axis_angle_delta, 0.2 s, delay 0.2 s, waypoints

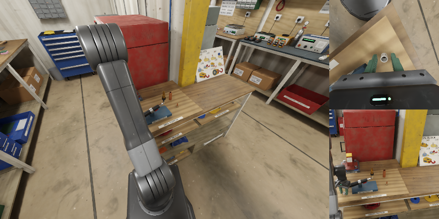R 450 83 879, 0 0 -100, 17 99 0, 37. Camera -87 -13 1524, 72 -12 -69, -17 -99 0

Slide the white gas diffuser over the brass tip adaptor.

position: 0.0 -0.1 0.1; rotation: 0.53 -0.85 -0.06 0.1; gripper: 0.0
